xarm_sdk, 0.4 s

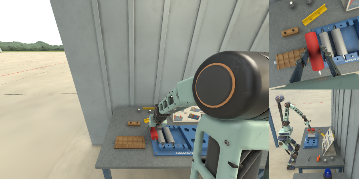R 498 -4 121, 39 1 -92, 0 -100 -1, 46. Base. Camera 12 135 664, 91 0 -41, 0 -100 0
arm.set_servo_cartesian([498.1, -4.1, 120.6, -179.4, -23.1, 0.0])
arm.set_gripper_position(285)
base.move(0.0, 0.0, 0.0)

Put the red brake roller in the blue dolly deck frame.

arm.set_servo_cartesian([504.9, -102.1, 117.2, -179.9, -23.1, -0.2])
arm.set_gripper_position(229)
